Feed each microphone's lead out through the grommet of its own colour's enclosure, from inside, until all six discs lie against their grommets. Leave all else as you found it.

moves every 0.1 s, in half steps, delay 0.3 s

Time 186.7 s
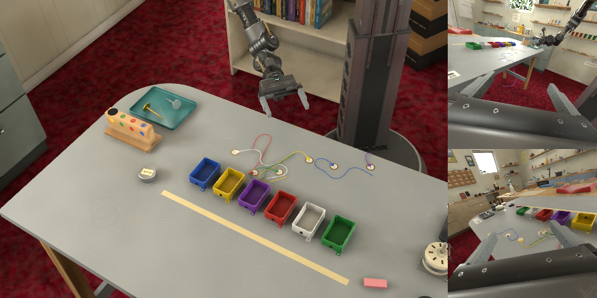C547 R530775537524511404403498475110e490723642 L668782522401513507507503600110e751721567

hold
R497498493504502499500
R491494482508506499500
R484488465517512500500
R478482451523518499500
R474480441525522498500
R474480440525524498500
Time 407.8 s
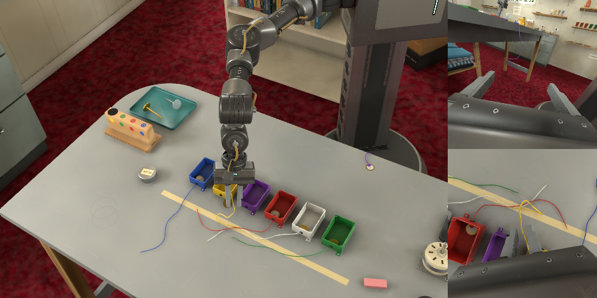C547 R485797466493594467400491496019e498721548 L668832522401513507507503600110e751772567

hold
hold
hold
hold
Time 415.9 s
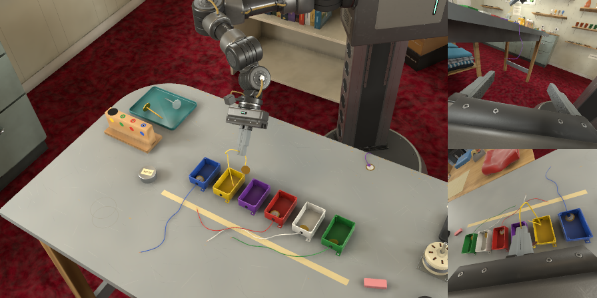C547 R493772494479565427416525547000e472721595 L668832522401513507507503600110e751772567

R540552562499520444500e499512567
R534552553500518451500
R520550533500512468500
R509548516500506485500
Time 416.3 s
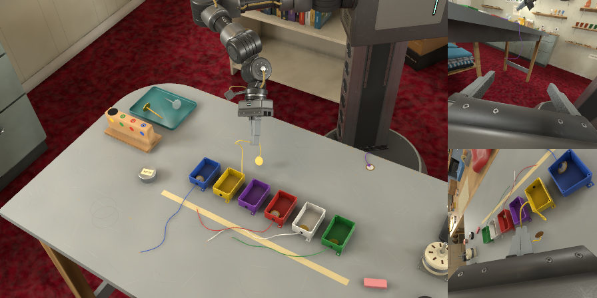C547 R503780509494568427441556558000e470723609 L668832522401513507507503600110e751772567

R503542503
R501536502
R501520502
R501506502500500500524
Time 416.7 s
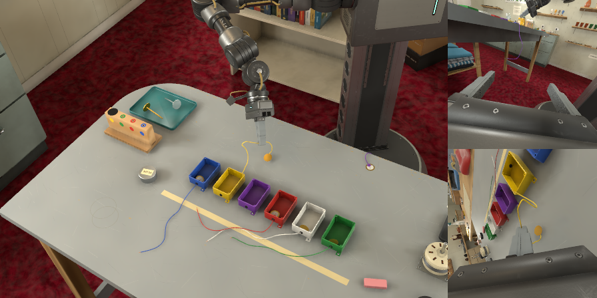C547 R508790516504568427462569562000e470724617 L668832522401513507507503600110e752772567

R500500500
hold
hold
hold
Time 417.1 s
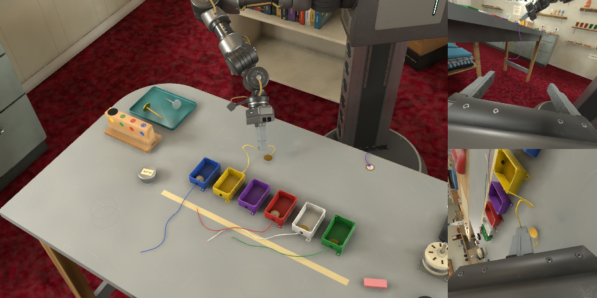C547 R508795516504568427462569562000e470724616 L668832522401513507507503600110e751772567

hold
R499496503
R500486515
R500474526501498502500
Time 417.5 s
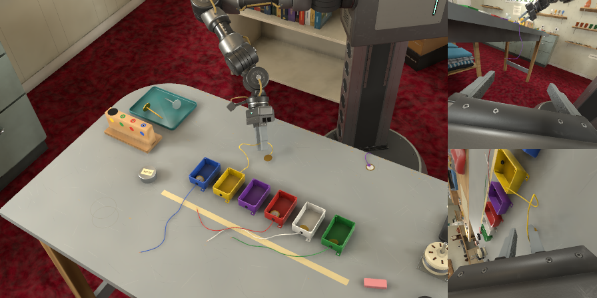C547 R508795516504568427462569562024e470724616 L668832522401513507507503600110e751772567

R500466532503492507500
R500464528507486517500
R502468510512472534500
R504474494518458549500
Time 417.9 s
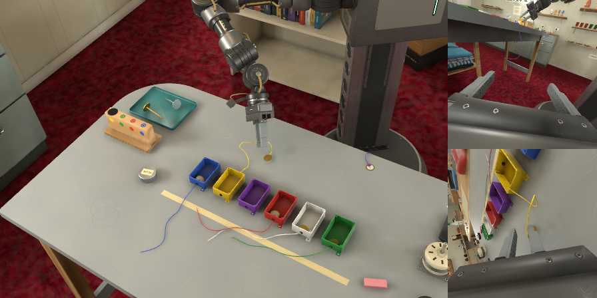C547 R508792519504568427462568562024e470724619 L668832522401513507507503600110e751772567

R506478483523448558500
R507480480525440561489
R507484480527434562500
R508492482530432559500
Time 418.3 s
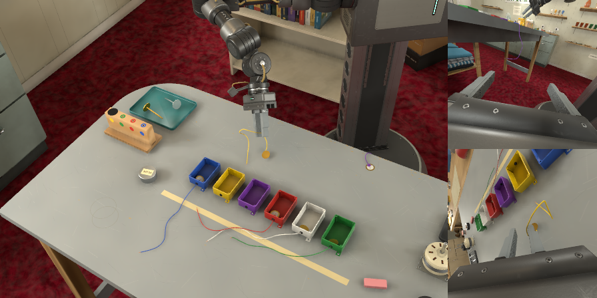C547 R508786522502574433437553557024e470722618 L668832522401513507507503600110e751772567

R510504481533430556500
R509512479533428551500e528488398 Le500500500
R509516479534430547500e531476410
R506516483532436541500e531464421
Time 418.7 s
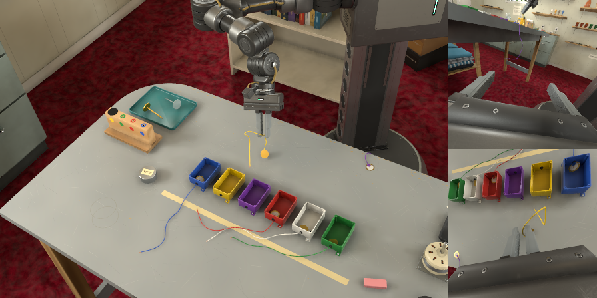C547 R509783518495585448404510526013e472721598 L668832522401513507507503600110e751772567

R504512490525450529500e525464445
R503506492516468517500e518472465
R501502497507484508500
hold
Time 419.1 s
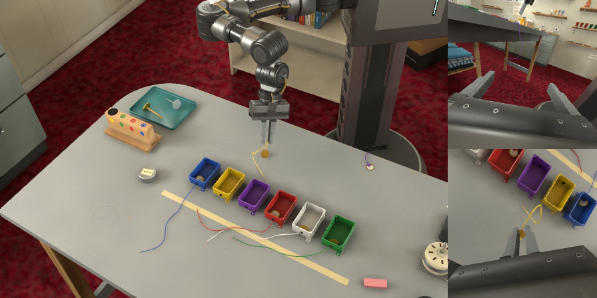C547 R511786514487593464406477476013e477717580 L668832522401513507507503600110e752772567

Re502492499
R500500500500500500500
hold
hold
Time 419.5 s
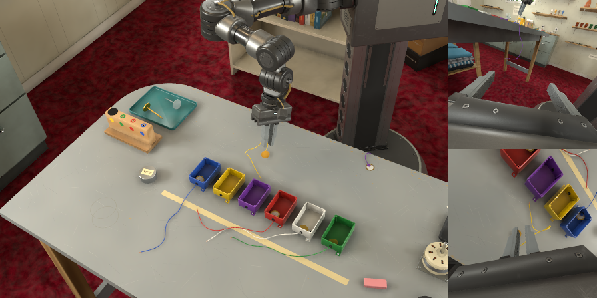C547 R511786513485594469413472459013e480714575 L668832522401513507507503600110e751772567

hold
hold
hold
hold
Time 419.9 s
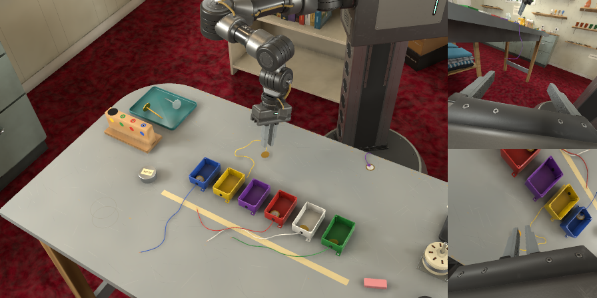C547 R511786513485594469413472459013e480713575 L668832522401513507507503600110e751772567

hold
R498500501500504500511
R493502499498518494500e501490502
R488504496496536489500e500484504
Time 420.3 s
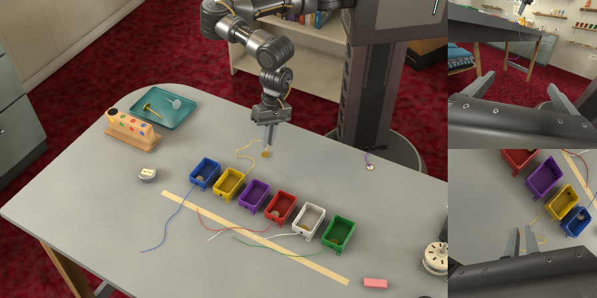C547 R511786513485594469413472459013e480713575 L668832522401513507507503600110e751772567

R481504495491556484500e500486504
R477504496490570480500e498496505
R474504495487576477500e497502508
R474506493487578477500
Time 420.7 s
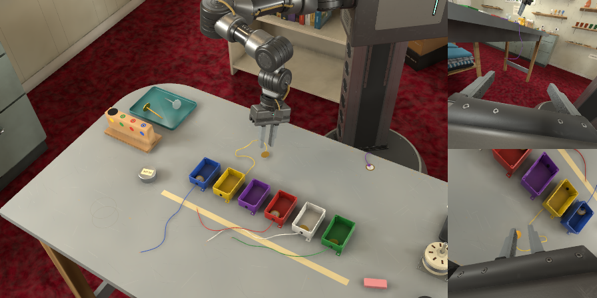C547 R510787513484594470408475471024e480711575 L668832522401513507507503600110e752772567

R474506493487574479500
R476506494488568481500
R481504497491552484500
R488502498494534490500
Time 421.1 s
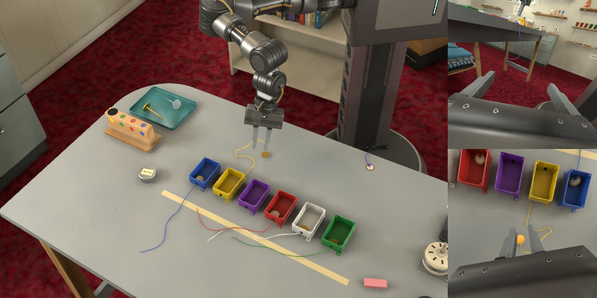C547 R505788512483594470403490523024e479711577 L668832522401513507507503600110e751772567

hold
R499498498499506498500
R500498500500502500500
R500500500
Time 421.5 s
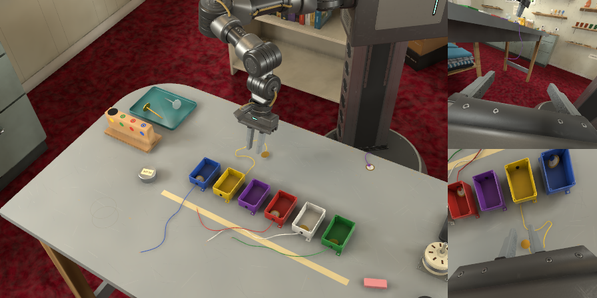C547 R501789511482594471419503559024e478712578 L668832522401513507507503600110e751772567

hold
R500500500
hold
hold
